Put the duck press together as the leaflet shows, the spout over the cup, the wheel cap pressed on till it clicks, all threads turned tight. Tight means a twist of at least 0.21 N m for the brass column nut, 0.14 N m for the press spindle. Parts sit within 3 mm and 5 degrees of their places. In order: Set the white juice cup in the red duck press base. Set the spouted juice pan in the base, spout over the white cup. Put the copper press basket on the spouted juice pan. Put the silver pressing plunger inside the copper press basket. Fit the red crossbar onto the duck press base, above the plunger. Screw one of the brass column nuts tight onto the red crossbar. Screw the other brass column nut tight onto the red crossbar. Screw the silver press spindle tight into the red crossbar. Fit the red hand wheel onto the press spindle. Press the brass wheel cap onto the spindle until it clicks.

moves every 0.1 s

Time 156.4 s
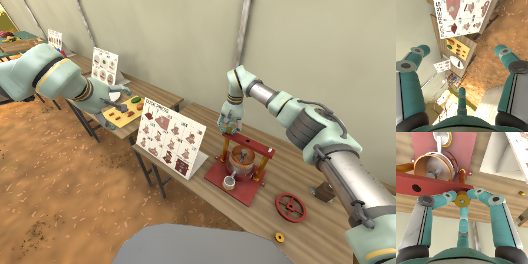C545 R535618376500600500451500587025t500480646i519508646m485514645e568561313 L426571355489575566514567427130t500574647i563464647m437464647e370538285 E506544

hold
Ri481495491m512481490
hold
R501497497
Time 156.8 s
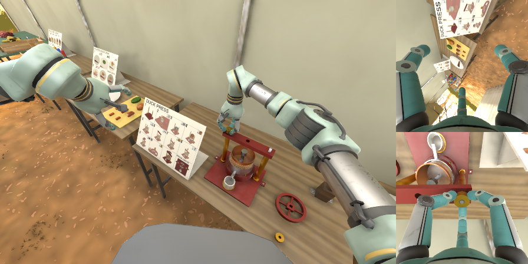C544 R535618376500600500462500592025t500480646i517510646m483512646e568562313 L426571355489575566514567427130t500574647i563464647m437464647e370538285 E506544

R501497497500505501500
R501497497500524500500
R501497497500541500500
R501497497500537500500e492507500
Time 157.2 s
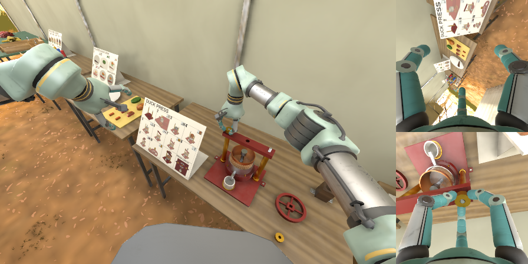C544 R535618376500600499490501599024t500480646i520508646m482507645e568563313 L426571355489575566514567427130t500574647i563464647m437464647e370538285 E506544

R500498497501521500500
Ri479496491m515489492
hold
R501498499500501500500
